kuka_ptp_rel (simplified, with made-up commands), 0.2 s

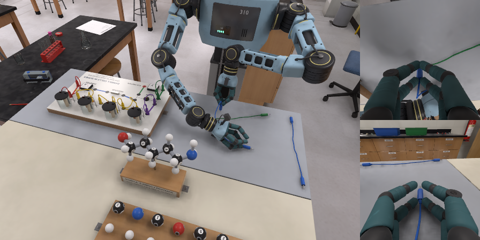R joints 48 12 -78 62 137 -34 -5, 490 148 883, 6 95 -31, 100 -6 0, 6, tips 19 -12 130, 19 11 130, -19 11 130, -19 -12 129. L joints 77 25 -103 133 -128 89 -166, 308 29 921, 28 -3 -96, 11 99 0, 0, tips 19 5 131, 19 -6 131, -19 -10 131, -19 7 131. Torso joints 749. Base. Camera 1132 70 1585, -68 -20 -70, -30 95 2

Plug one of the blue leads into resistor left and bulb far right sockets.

R: PTP_REL {A1 -0.19, A2 -0.23, A3 0.21, A4 -0.46, A5 -0.03, A6 -0.22, A7 -0.30}
R: GRIP(12.7)
R: SET_thumb({thumb_x 0.0, thumb_y -2.8, thumb_z 1.9})
R: SET_index({index_x 0.0, index_y 4.6, index_z 2.0})
R: SET_middle({middle_x 0.0, middle_y 5.0, middle_z 2.5})
R: SET_ring({ring_x 0.0, ring_y -4.4, ring_z 2.4})
